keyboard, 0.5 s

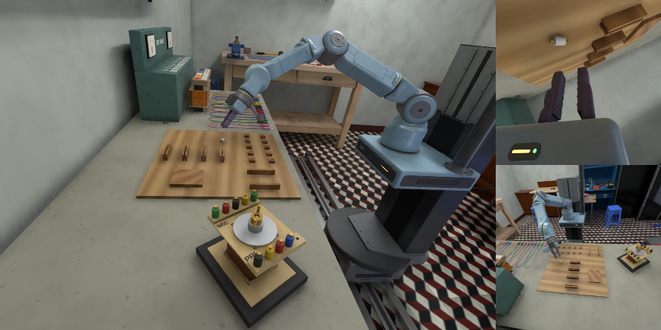R -46 302 770, -48 73 -49, 37 -33 -87, 18. Base. Camera 377, 5 51 86, 100 -9 0

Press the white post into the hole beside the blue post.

> d2 f14 w1 i21 q35 j2
